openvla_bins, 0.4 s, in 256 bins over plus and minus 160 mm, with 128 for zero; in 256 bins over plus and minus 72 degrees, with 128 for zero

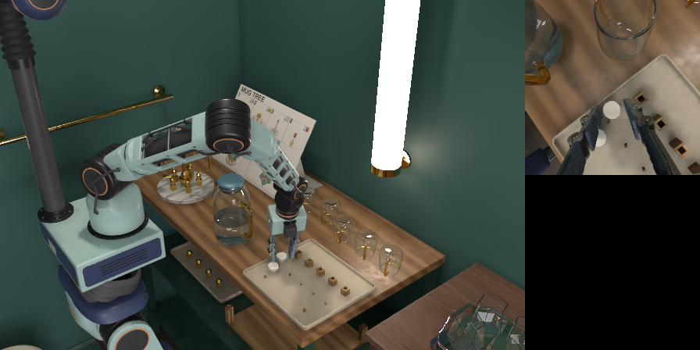R 57 223 1703, -5 71 70, 97 -12 20, 42. Base. Camera 1894, -2 -86 -51

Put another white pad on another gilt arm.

128 128 128 128 128 128 39 128 128 128
